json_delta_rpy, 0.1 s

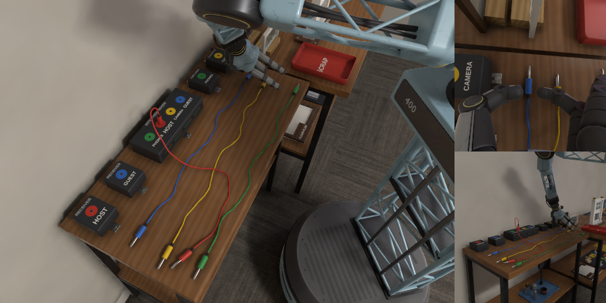R 363 -595 33, -34 -33 -88, -78 62 7, 24, tips 0 -25 158, 30 122 159, 0 22 160, -30 124 157. Base. Camera 641 334 856, -12 -58 -81, -98 21 0

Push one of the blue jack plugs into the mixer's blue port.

{"arm": {"position": {"x": -0.1, "y": -0.1, "z": -6.7}, "grip": 0.10, "thumb": {"thumb_x": 0.0, "thumb_y": 1.7, "thumb_z": 0.1}, "middle": {"middle_x": 0.0, "middle_y": -1.2, "middle_z": 0.0}}}
